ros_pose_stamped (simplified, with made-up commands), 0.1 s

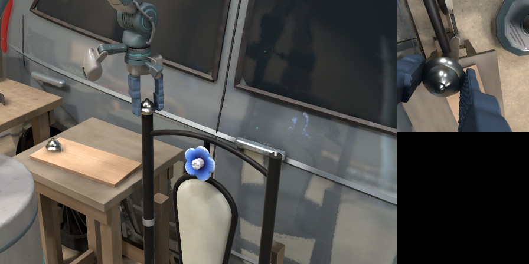R 490 -257 993, -2 0 -100, -59 80 2, 46. Base. Camera -802 -616 1623, 88 14 -46, 17 -99 3
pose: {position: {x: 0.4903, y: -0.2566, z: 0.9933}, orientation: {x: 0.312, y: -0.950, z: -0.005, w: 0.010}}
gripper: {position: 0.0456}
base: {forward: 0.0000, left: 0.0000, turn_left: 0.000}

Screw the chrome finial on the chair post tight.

pose: {position: {x: 0.5010, y: -0.2522, z: 0.9928}, orientation: {x: 0.073, y: -0.997, z: -0.004, w: 0.007}}
gripper: {position: 0.0357}
base: {forward: 0.0000, left: -0.0002, turn_left: 0.000}
